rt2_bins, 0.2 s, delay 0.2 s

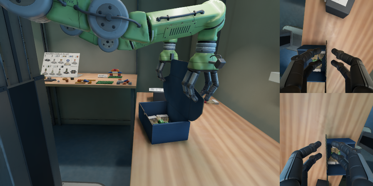R 604 -50 202, 0 0 -100, -97 -23 0, 25, tips 19 -21 147, 18 21 147, -18 21 147, -18 -21 146. L 535 230 202, 0 0 -100, 97 24 0, 26, tips 18 21 146, 18 -21 146, -18 -21 147, -18 21 147. Base. Camera 401 -553 367, -1 95 -30, 100 2 2

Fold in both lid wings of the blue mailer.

0 128 128 128 128 128 128 231 128 131 128 128 126 128 128 126 128 128 130 128 128 128 128 128 128 128 221 128 126 128 128 129 128 128 130 128 128 126 128 128 128 128
